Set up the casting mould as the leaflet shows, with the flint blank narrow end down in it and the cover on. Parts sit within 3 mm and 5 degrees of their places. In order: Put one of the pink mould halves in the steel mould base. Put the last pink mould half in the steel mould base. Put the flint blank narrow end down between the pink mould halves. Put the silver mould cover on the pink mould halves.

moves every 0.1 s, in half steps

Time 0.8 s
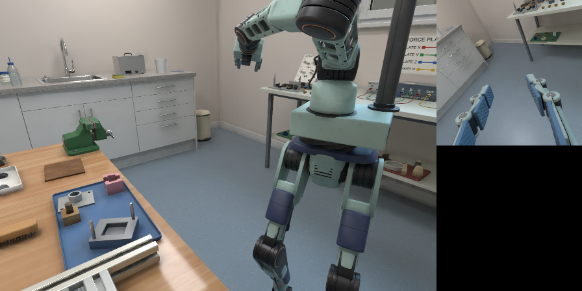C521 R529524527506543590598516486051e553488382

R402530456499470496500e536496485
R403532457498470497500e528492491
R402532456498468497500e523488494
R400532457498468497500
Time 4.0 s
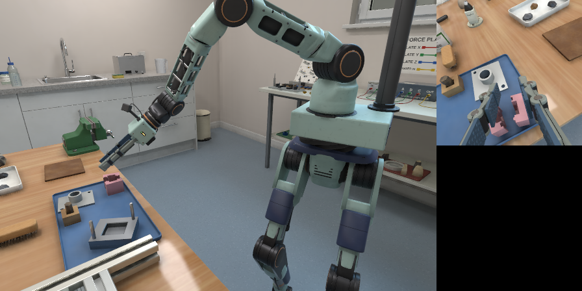C521 R413590445426561472464500593034e513478436

R496508498
hold
hold
hold
hold
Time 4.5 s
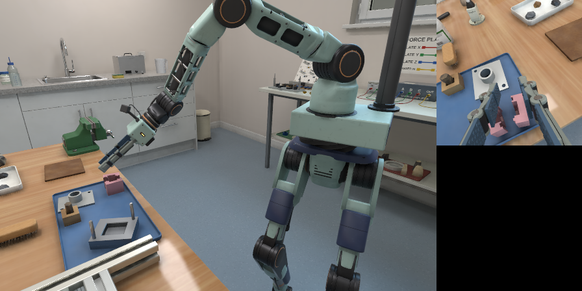C521 R412590445427562471463500593034e513479438

R498512504
R495524506
R493532507498500501500
R496534505
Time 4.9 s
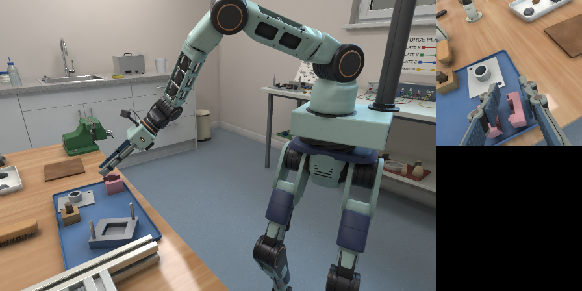C521 R411594446427561471463500593034e511483438

R499532503
R500526500
R500512500
hold
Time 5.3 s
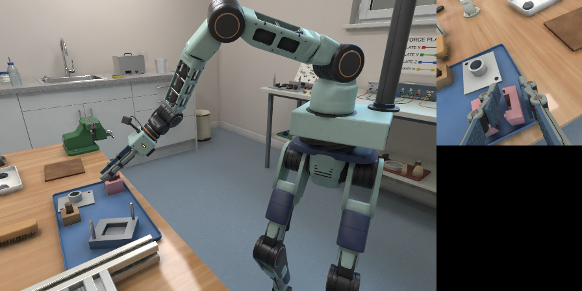C521 R411600446427561471463500593034e509487438

R500500500
hold
R500500500500500500466
hold
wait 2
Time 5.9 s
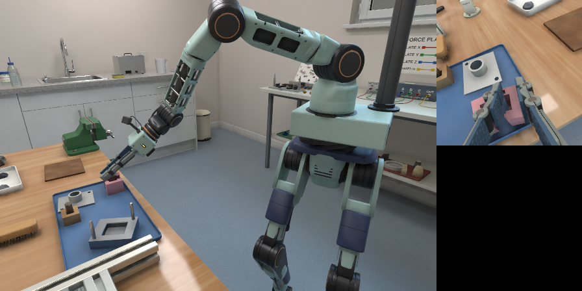C521 R411600446426561471463500593021e509487438

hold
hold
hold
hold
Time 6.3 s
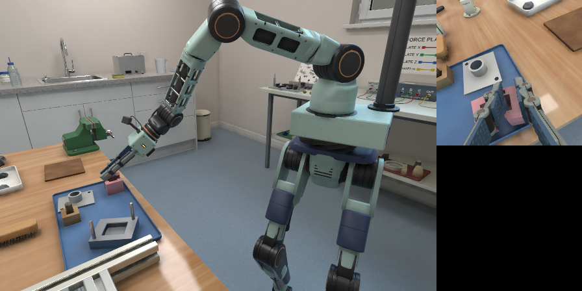C521 R411600446426561471463500593021e509487438

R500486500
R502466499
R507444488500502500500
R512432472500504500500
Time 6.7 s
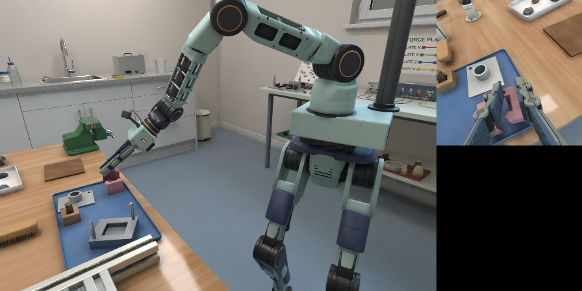C521 R412593446426561471464500593022e511482437

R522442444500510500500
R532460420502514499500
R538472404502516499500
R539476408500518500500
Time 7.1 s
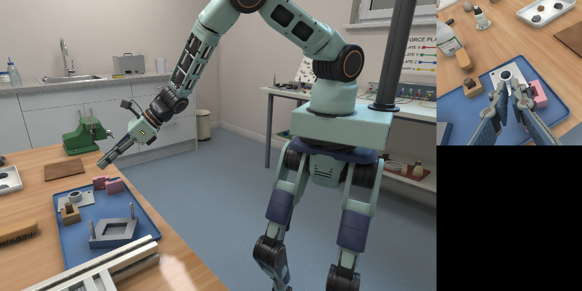C521 R418583430424561478472500596001e522471424

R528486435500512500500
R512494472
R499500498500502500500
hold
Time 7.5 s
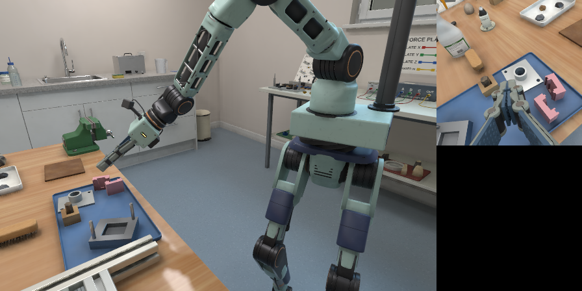C521 R422581422423561483478500598000e528469416

hold
hold
hold
R491506511500498500540
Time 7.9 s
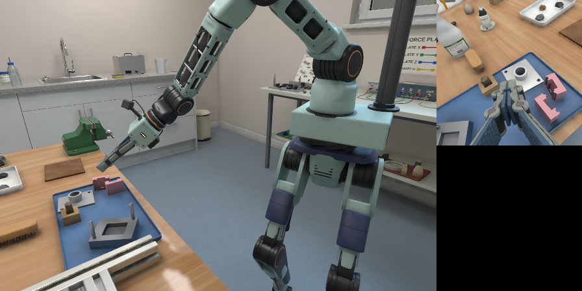C521 R422581422423561483478500598000e528469416

R478516525500496500540
R461526546500492500540
R448534562500488500533
R443538568499486498500
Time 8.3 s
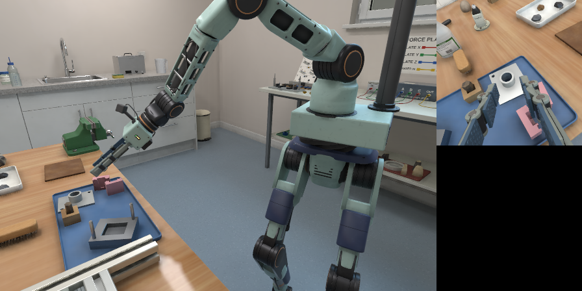C521 R414586430424561479473499596039e519475424

R446538566499486498500
R461528549500490500500
R475518531500494500500
R487508513
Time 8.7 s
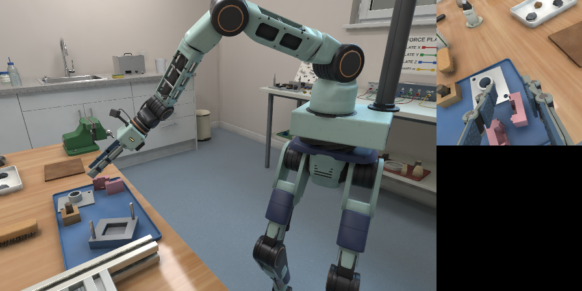C521 R405593442426562473465500594044e511484436

R496502505
hold
hold
R498514501
R498528501
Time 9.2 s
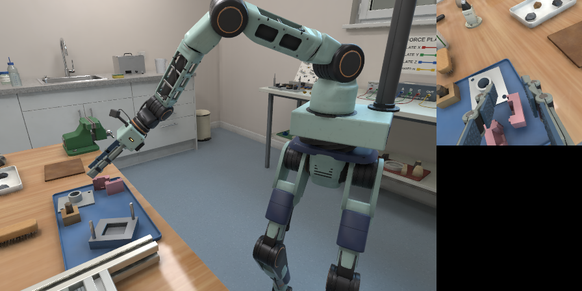C521 R405594442426562473465500594044e510485437

R500534500
R500528500499500503500
R501516502
R501508502500500500500
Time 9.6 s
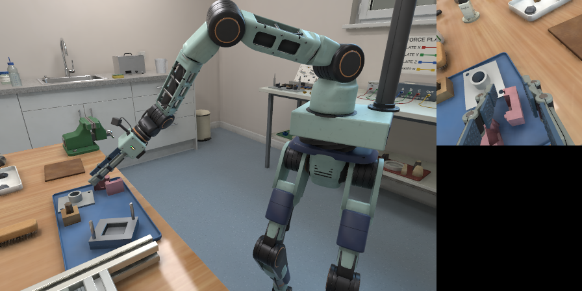C521 R404599442426561472465500594044e509490436

hold
hold
R500498500500500500460
R500498500500500500460
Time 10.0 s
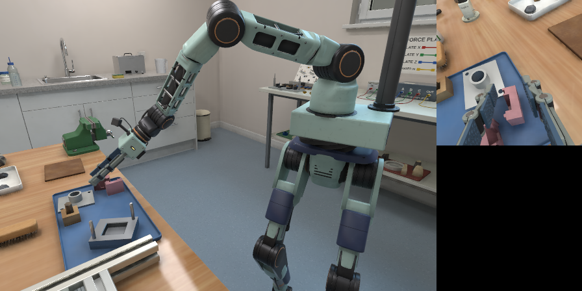C521 R405600442426561472465500594043e509490436

R500500500500500500460
R500502500500500500465
hold
hold
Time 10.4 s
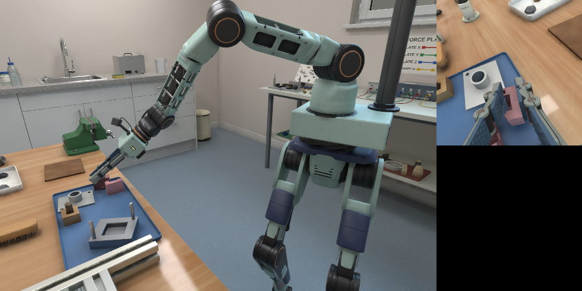C521 R405600442426561472465500594021e509490436

hold
hold
R500486500e503484508
R502468499
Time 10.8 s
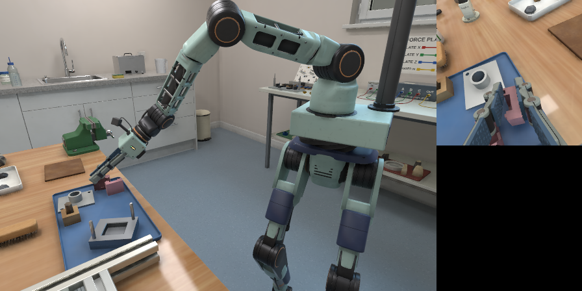C521 R405599442426561472465500594021e509489437

R506444491
R516434477500502500500
R533444453500508500500
R550464432500512500500
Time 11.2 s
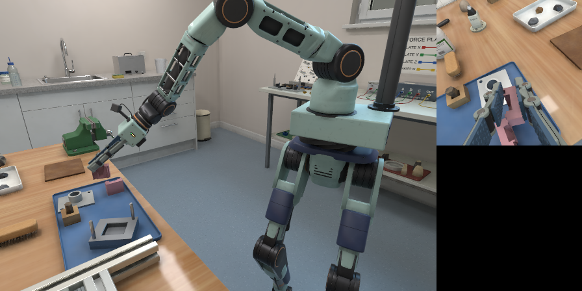C521 R408587437425561474467500594021e515478433

R559478420503514501500
R561484419503514501500
R561486419500514500500
R559486420500512500500
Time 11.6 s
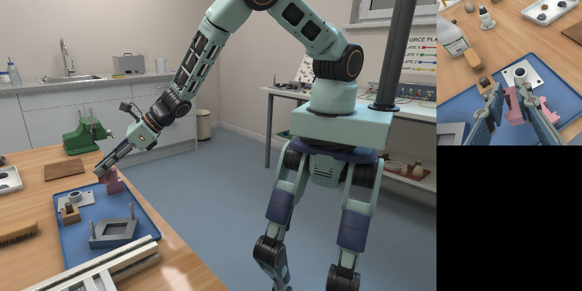C521 R422582420423561482477499597021e528471414

R559484420502512499500
R562486421502514499500e582490422
R557486427503514501500e581498430
R550488434501512502500e578504437
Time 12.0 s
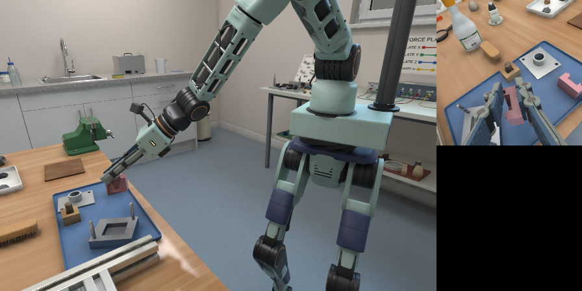C521 R435579403422561490486498599021e544468399

R535492452500508500500e558506453
R522496468500504500500e537506470
R510498486
hold
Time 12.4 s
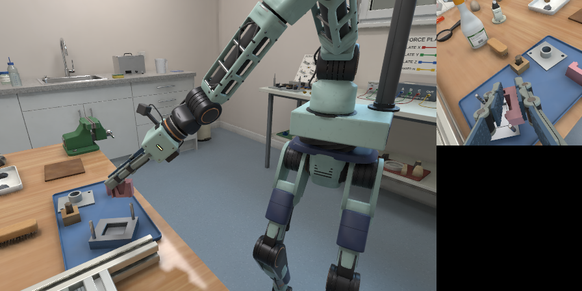C521 R440578396421561493490498600021e553469391

hold
hold
R497504488
R490508475
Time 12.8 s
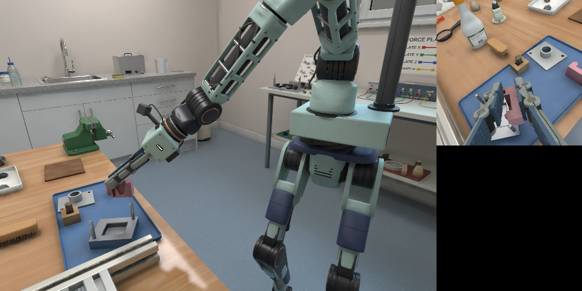C521 R440578395421561493490498599021e553470391

R486512466
R486516461
R488524465
R492532474501500502500
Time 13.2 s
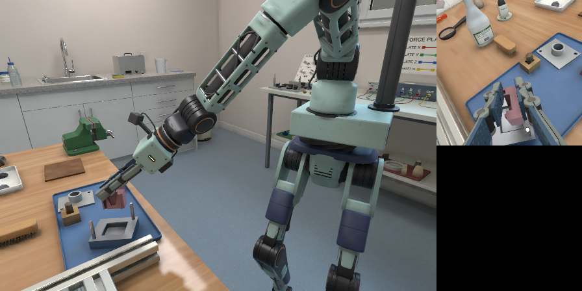C521 R437582388421561493490498600021e553476387

R497540488
R499546496
R500540500
R501532502
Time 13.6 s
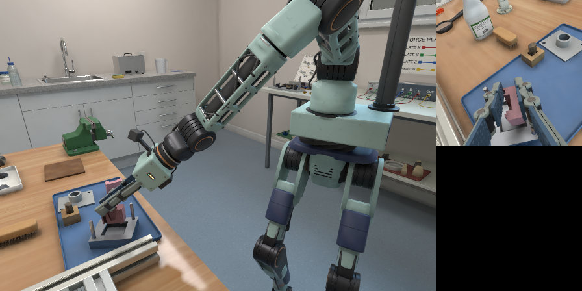C521 R436591386421561494490498600021e553485383

R500524500
R500520500
R500518500
R497520502e491512501
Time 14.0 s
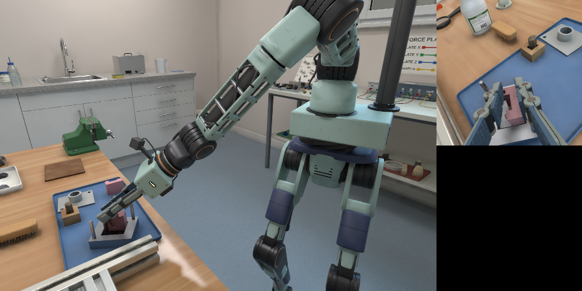C521 R437596386421561494490498600021e552489382

hold
R498500501
hold
hold
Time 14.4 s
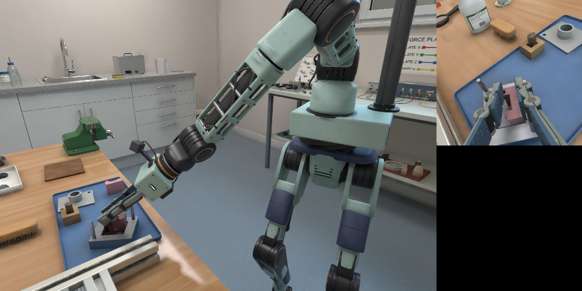C521 R437597386421561494490498600021e551489383

R500500500500500500514
R500500500500500500509
hold
hold
hold
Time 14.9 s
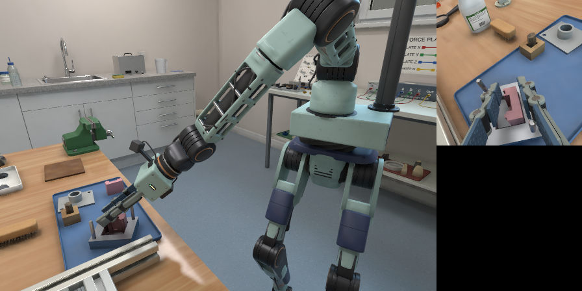C521 R436597386421561494490498600030e551489383

hold
R500484500
R498466501500502500540
R497450509498506497540
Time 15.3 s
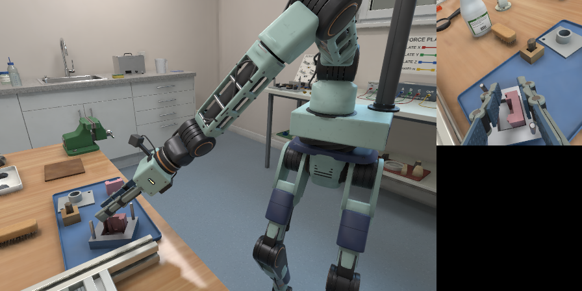C521 R436593386421561494491498600030e552486383

R494446519496510491540
R489464534491518484540
R487490541490524478534
R484504545490526478500
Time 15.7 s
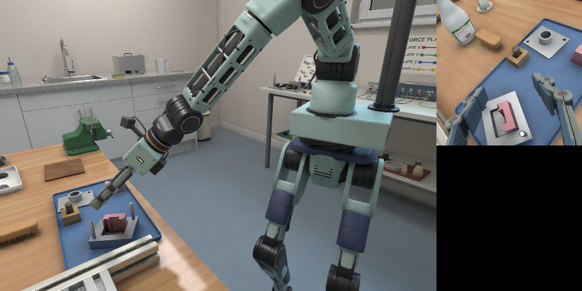C521 R434586393428569500504504600078e547475392

R484506545490526478500
R486508546489526476500
R484508547489526476500
R484508547487526477500
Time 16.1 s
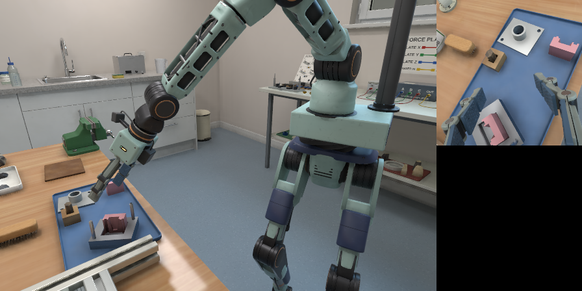C521 R431588404443582508527510596084e537471403

R486508543487526477500
R486508546489526476500
R486510546489526476500
R486510546490526478500e458522538
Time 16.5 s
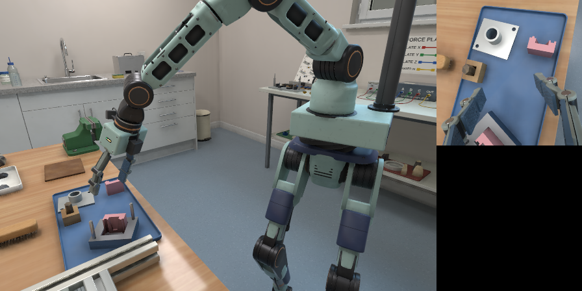C521 R428590414460591510547511587084e527473414

R484508545488526479500e460526537
R486508543488526479500
R486508546487526477500
R484510545489526476500
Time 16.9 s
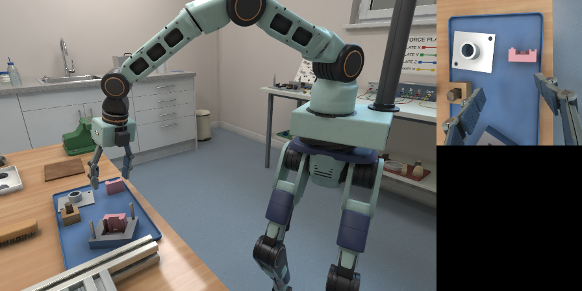C521 R424592423478597508565509575084e518479423

R484508545490526478500
R484508545488526479500
R484508545488526479500
R488508535490522482500
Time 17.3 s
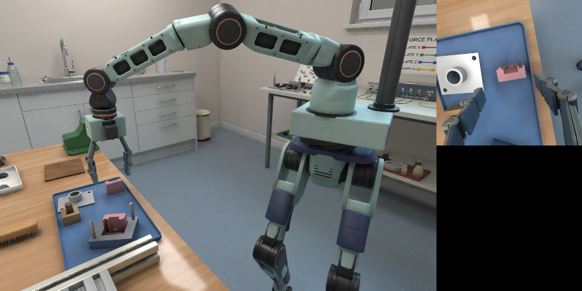C521 R421593433495600503580502560084e509492434

R490506528493518486500
R496502515
R497502507498502497500
hold
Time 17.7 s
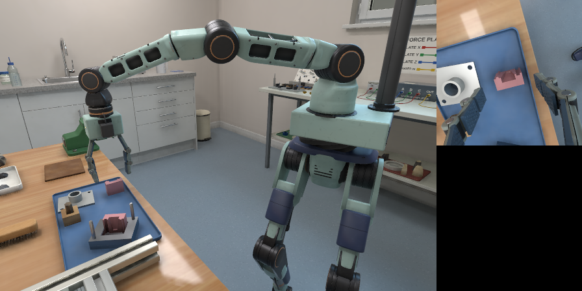C521 R420594435500600500583500556084e505501440

R500502500500500500500
hold
hold
R499516503
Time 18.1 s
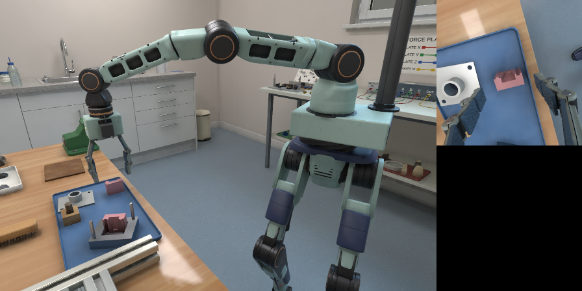C521 R420594435500600500583500556084e505501440

R499530503
R501536502
R500528500
R500518500
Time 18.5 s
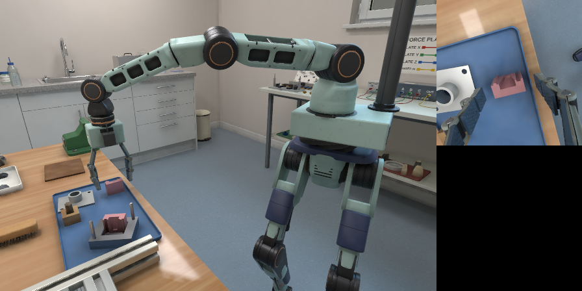C521 R420601436500600500583500556084e504505440

hold
hold
hold
R500500500500500500460
R500500500500500500460
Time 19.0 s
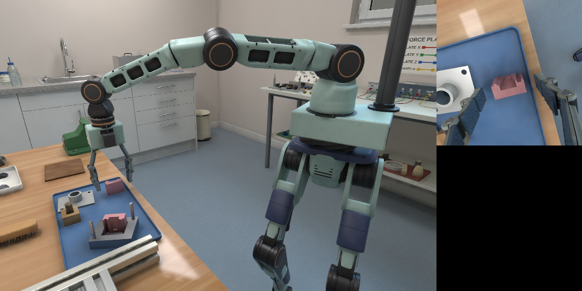C521 R420601436500600500583500556082e504505440

R500500500500500500460
R500500500500500500467
hold
hold
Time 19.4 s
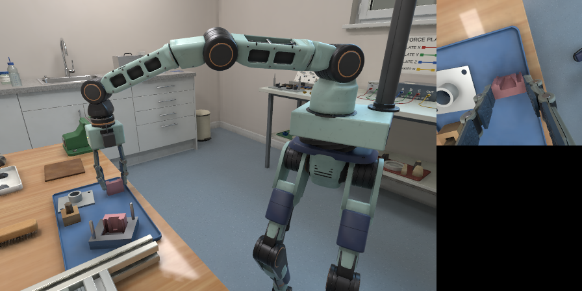C521 R420601436500600500583500556049e504505440

hold
hold
hold
hold
R500486500
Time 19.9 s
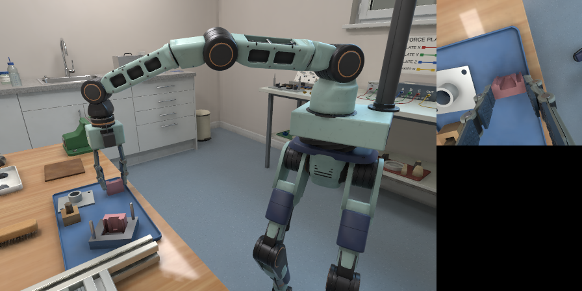C521 R420601436500600500583500556048e504505440

R501470497
R508452483500504500500
R514444464500510500500
R520454438500516500500
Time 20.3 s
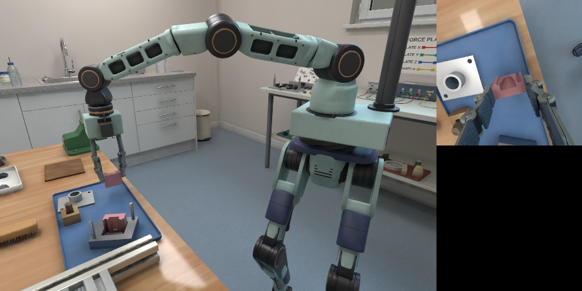C521 R422590430499600500586501552048e506497438

R528474418502520499500
R533484407502524499500
R535484406500524500500
R533484410500524500500e528486445
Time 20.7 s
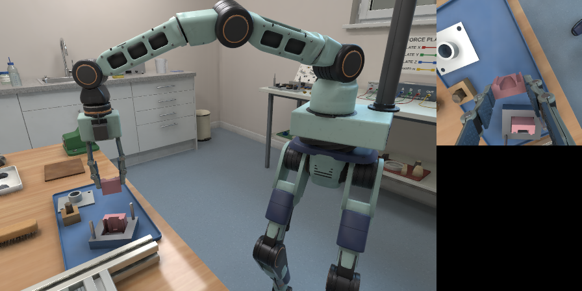C521 R429587411500600500593500536048e512491426

R532484408499524498500e527494448
R534484404499524498500
R533484410500522500500
R530486416500520500500
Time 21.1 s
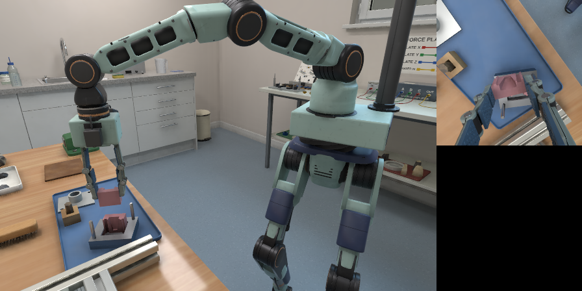C521 R436583391500600500598500519048e517490416

R526486424499518498500
R519492446499514498500
R512494465498510501500
R506496484
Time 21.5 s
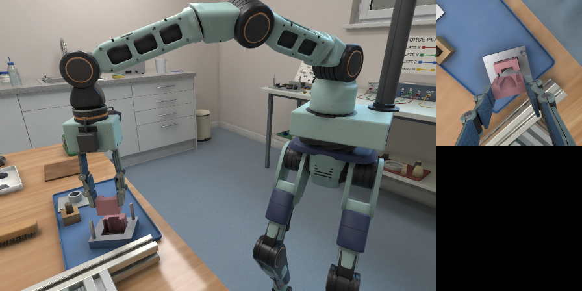C521 R440582380500600500600500510048e520490410

hold
hold
R499516498501500497500
R499530498
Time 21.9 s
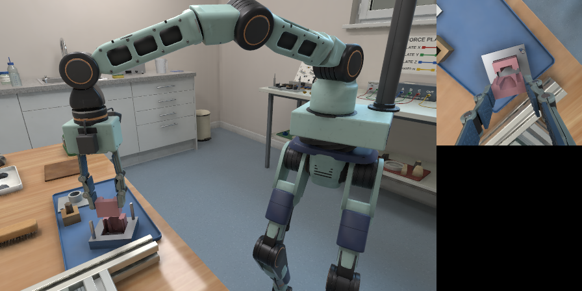C521 R440584380501600500600499509048e520492410

R499536498
R500530500
R500526500
R499528503
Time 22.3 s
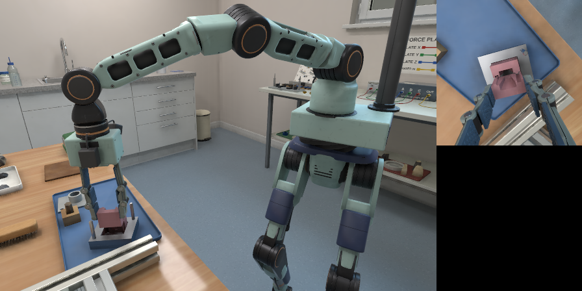C521 R440590380501600500600499510048e519496410

R499524503
R499522503
R500522500
R500522500
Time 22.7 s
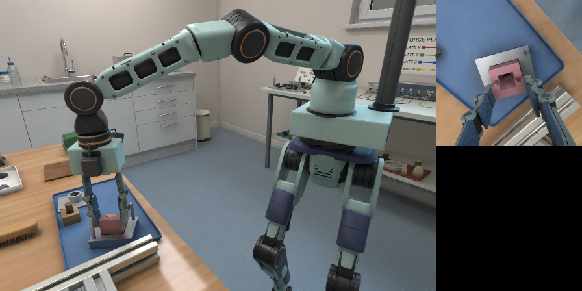C521 R440595380501600500600499510048e518498410

R500520500
R500518500
hold
R500504500
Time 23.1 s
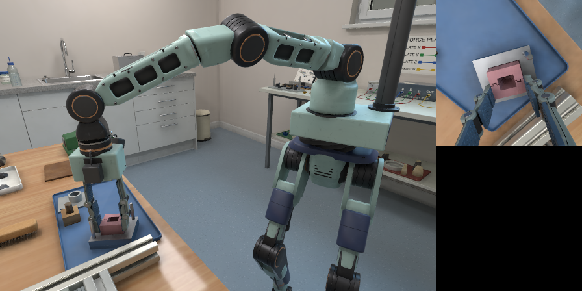C521 R440598380501600500600499509048e517500410

hold
hold
R500500500500500500514
R500500500500500500510
hold
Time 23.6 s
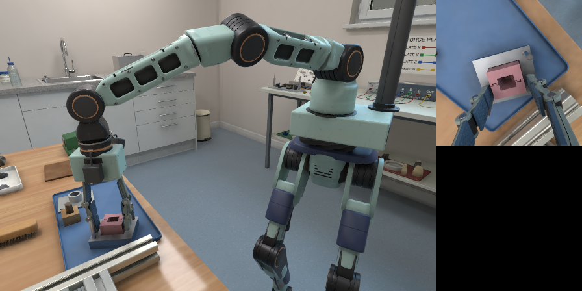C521 R440598380501600500600499509059e518500410

hold
hold
hold
R500484500
R500466500
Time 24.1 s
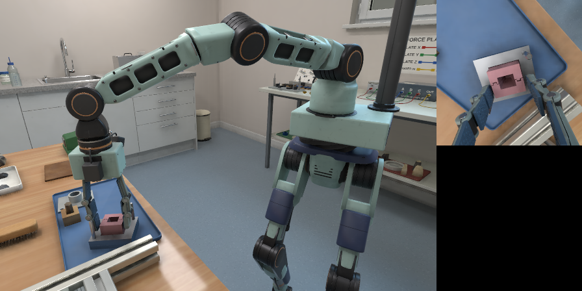C521 R440597380501600500600499509059e518500410

R500440500
R498426501501498502491
R492434506506490505500
R485454510510482510500
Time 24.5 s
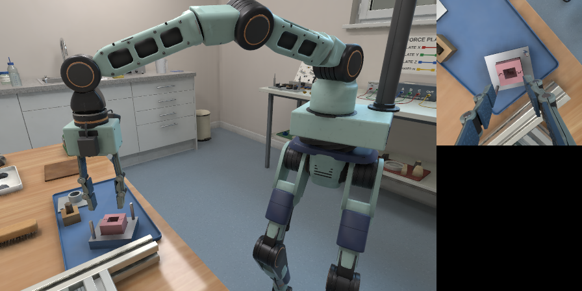C521 R439584381498600502599501513050e520492410

R480478514512474514500
R479492515514472517500e522484475
R477504516515472519500
R477506513515470519500
